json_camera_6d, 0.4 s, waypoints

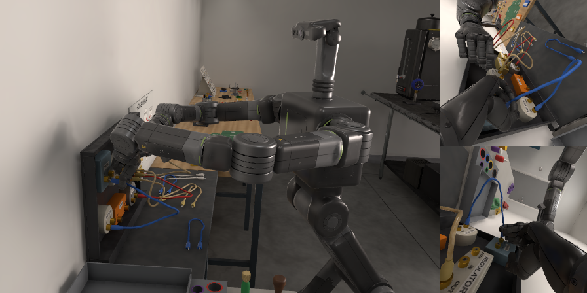R -266 22 1176, -80 47 -38, 54 27 -80, 9, tips 17 30 107, 18 65 108, 6 43 75, -10 40 67, -21 39 60. L -271 115 1102, -38 88 29, -4 29 -96, 0, tips 18 -38 106, 19 -54 107, 7 -45 63, -10 -43 56, -22 -41 51. Base. Camera 1513, 4 -95 -29
{"right": {"position": [-0.266, 0.022, 1.176], "rotation": [0.268, 0.843, 0.466, 0.540, 0.269, -0.798], "gripper": 0.009, "thumb": [0.017, 0.030, 0.107], "index": [0.018, 0.065, 0.108], "middle": [0.006, 0.043, 0.075], "ring": [-0.010, 0.040, 0.067], "little": [-0.021, 0.039, 0.060]}, "left": {"position": [-0.271, 0.115, 1.102], "rotation": [0.926, 0.370, 0.075, -0.040, 0.293, -0.955], "gripper": 0.000, "thumb": [0.018, -0.038, 0.106], "index": [0.019, -0.054, 0.107], "middle": [0.007, -0.045, 0.063], "ring": [-0.010, -0.043, 0.056], "little": [-0.022, -0.041, 0.051]}, "base": [0.000, 0.000, 0.000]}

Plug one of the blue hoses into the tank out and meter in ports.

{"right": {"position": [-0.266, 0.022, 1.176], "rotation": [0.269, 0.843, 0.466, 0.540, 0.268, -0.798], "gripper": 0.009, "thumb": [0.018, 0.029, 0.107], "index": [0.018, 0.065, 0.108], "middle": [0.006, 0.043, 0.075], "ring": [-0.010, 0.040, 0.067], "little": [-0.021, 0.039, 0.060]}, "left": {"position": [-0.275, 0.110, 1.100], "rotation": [0.926, 0.370, 0.077, -0.038, 0.293, -0.955], "gripper": 0.000, "thumb": [0.019, -0.053, 0.097], "index": [0.022, -0.040, 0.098], "middle": [0.007, -0.045, 0.063], "ring": [-0.011, -0.044, 0.055], "little": [-0.021, -0.041, 0.051]}, "base": [0.000, 0.000, 0.000]}
